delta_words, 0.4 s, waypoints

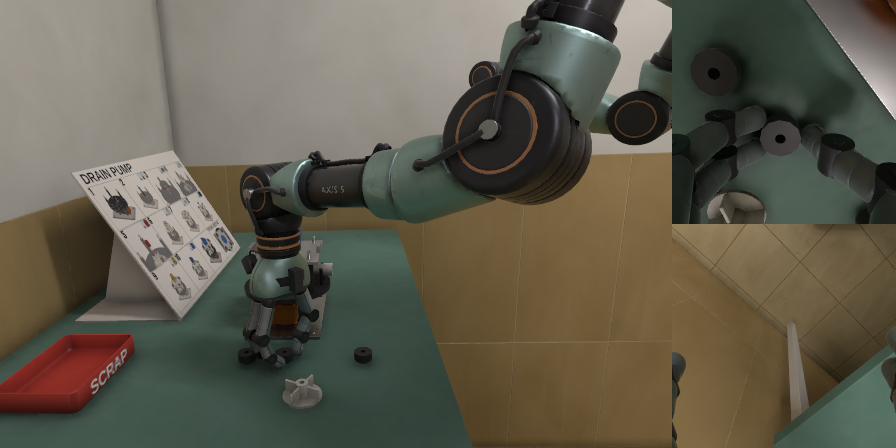R 347 175 1060, 0 100 0, -72 0 -69, 126, tips 0 -75 146, 12 74 147, -12 74 147. L -84 333 584, 0 100 -1, 73 1 68, 22, tips 0 19 145, 12 -20 147, -12 -19 146. Base. Camera 349, -1 24 97, 100 3 0

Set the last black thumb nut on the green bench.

R right 0 L up 8 open 3t500502500i500499500m500500500 B500500500
